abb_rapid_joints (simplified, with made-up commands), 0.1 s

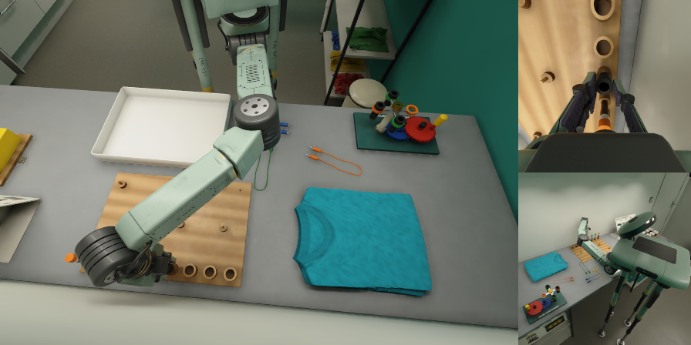R joints 7 102 96 59 76 91 50, 751 -394 78, -1 0 -100, 91 -42 0, 28. Torso joints 619. Base. Camera 875 -183 720, -42 14 -90, 33 95 0
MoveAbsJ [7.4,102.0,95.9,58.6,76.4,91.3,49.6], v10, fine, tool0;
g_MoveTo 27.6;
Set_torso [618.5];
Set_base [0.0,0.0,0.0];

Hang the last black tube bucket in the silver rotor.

MoveAbsJ [7.5,102.4,95.7,58.3,76.2,91.8,49.8], v20, fine, tool0;
g_MoveTo 0.0;
Set_base [0.1,0.1,0.0];
